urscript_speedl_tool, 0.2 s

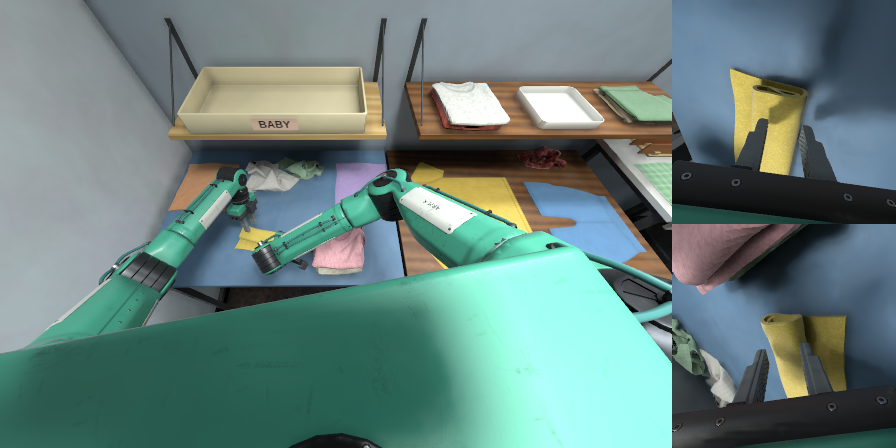R -173 754 350, 6 81 58, -24 58 -78, 34. L -332 758 430, 3 95 -30, 26 29 92, 34. Base. Camera 807, 0 87 50, 100 0 0

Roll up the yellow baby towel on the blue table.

speedl(in_tool([0.002, -0.029, -0.009, -0.56, 0.00, 0.02]), a=5) # right
rq_move(176) # right
speedl(in_tool([0.001, 0.009, -0.001, 0.03, 0.01, -0.01]), a=5) # left
rq_move(175) # left
set_base([0.000, 0.000, 0.00])
